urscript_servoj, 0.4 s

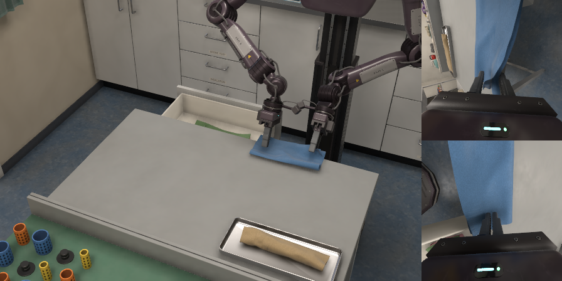R joints 32 35 -74 92 -28 -56 10, 465 -105 859, 43 0 -90, 90 -1 43, 4. L joints -2 19 -61 89 46 -35 -66, 439 60 861, 77 0 -64, -64 1 -77, 34. Torso joints 905. Base. Camera 1917 357 2069, -71 -33 -62, -41 91 -1
servoj([0.5509, 0.6162, -1.2848, 1.6022, -0.4835, -0.9776, 0.1763]) # right
rq_move(246) # right
servoj([-0.0316, 0.3269, -1.0618, 1.5454, 0.8024, -0.6039, -1.1488]) # left
rq_move(176) # left
set_torso([0.905])
set_base([0.000, 0.000, 0.0000])

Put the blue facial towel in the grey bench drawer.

servoj([0.5482, 0.6127, -1.2906, 1.5871, -0.4818, -0.9687, 0.1733]) # right
rq_move(238) # right
servoj([-0.0307, 0.3277, -1.0612, 1.5520, 0.8034, -0.6101, -1.1535]) # left
rq_move(183) # left
set_base([0.000, 0.000, 0.0002])
